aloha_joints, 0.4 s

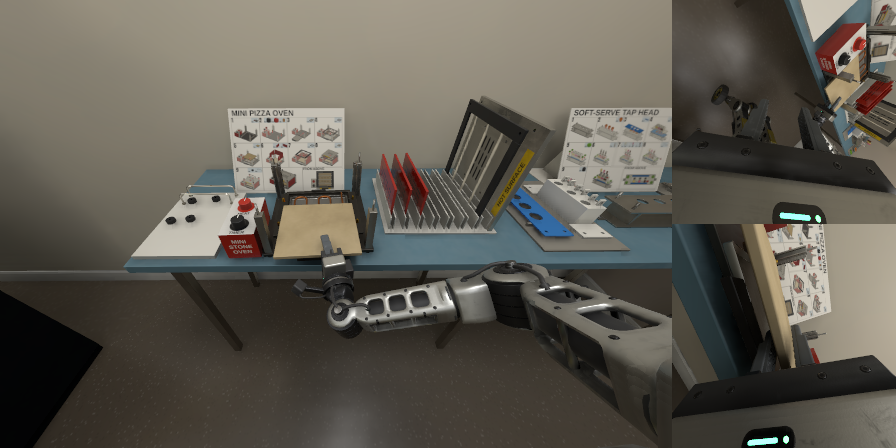R joints 50 22 -101 92 -44 -77 22, 528 -40 912, 100 9 -2, 2 0 100, 22. L joints 81 107 -64 112 -59 83 -138, 323 415 1135, 31 -40 -86, 48 -72 50, 43. Torso joints 466. Base. Head -8 42. Camera 123 -12 1345, 74 -10 -67, -14 -99 0
[1.415, 1.872, -1.124, 1.961, -1.038, 1.448, -2.401, 0.39, 0.877, 0.386, -1.765, 1.598, -0.773, -1.337, 0.385, 0.20, 0.466, 0.000, 0.000, 0.000, -0.140, 0.733]

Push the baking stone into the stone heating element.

[1.415, 1.871, -1.123, 1.961, -1.038, 1.449, -2.400, 0.39, 0.777, 0.327, -1.783, 1.685, -0.829, -1.620, 0.302, 0.20, 0.465, 0.000, 0.000, 0.000, -0.138, 0.730]
